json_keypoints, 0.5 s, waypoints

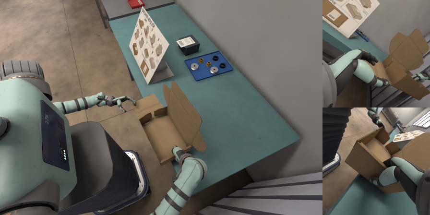R 438 -132 815, -1 1 -100, 1 100 1, 10, tips 12 32 104, 18 54 105, 3 56 105. L 311 228 818, 33 -94 0, -94 -33 0, 56, tips 13 -5 104, 18 -74 105, 3 -74 105. Base. Camera 323 -265 1589, 17 47 -87, 92 -39 -3
{"right": {"points": [438.5, -133.0, 935.0, 437.4, -147.1, 814.9, 437.6, -116.7, 815.2], "thumb": [12.3, 32.3, 104.0], "index": [17.6, 54.5, 105.3], "middle": [3.0, 56.1, 104.6]}, "left": {"points": [271.1, 341.5, 818.1, 275.2, 215.7, 817.9, 346.9, 241.0, 817.9], "thumb": [12.7, -5.0, 104.5], "index": [17.9, -73.6, 105.3], "middle": [3.4, -73.8, 105.1]}, "base": [0.0, 0.0, 0.000]}

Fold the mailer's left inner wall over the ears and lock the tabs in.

{"right": {"points": [438.4, -132.8, 934.6, 437.3, -157.0, 814.4, 437.6, -106.6, 814.8], "thumb": [12.3, 18.4, 104.2], "index": [17.6, 61.2, 105.2], "middle": [3.0, 60.7, 104.6]}, "left": {"points": [271.6, 341.8, 818.2, 275.4, 215.9, 818.0, 347.6, 241.3, 818.0], "thumb": [12.5, -4.7, 104.5], "index": [17.8, -73.0, 105.3], "middle": [3.5, -73.3, 105.1]}, "base": [0.0, -0.3, 0.000]}
